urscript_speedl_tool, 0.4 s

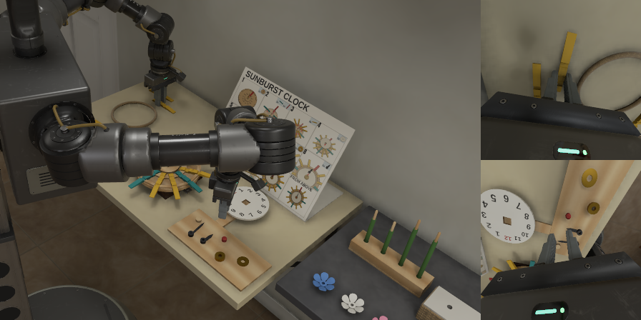R 62 1041 1061, 0 100 0, -23 0 -97, 21. L -173 1125 1676, 0 100 0, -66 0 -75, 13. Base. Camera 1138, 6 63 77, 99 -10 0

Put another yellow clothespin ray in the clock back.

speedl(in_tool([0.000, 0.000, 0.000, 0.00, 0.00, 0.00]), a=5) # right
rq_move(206) # right
speedl(in_tool([0.038, 0.027, -0.145, 0.01, 0.00, -0.28]), a=5) # left
rq_move(238) # left
set_base([0.000, 0.000, 0.000])
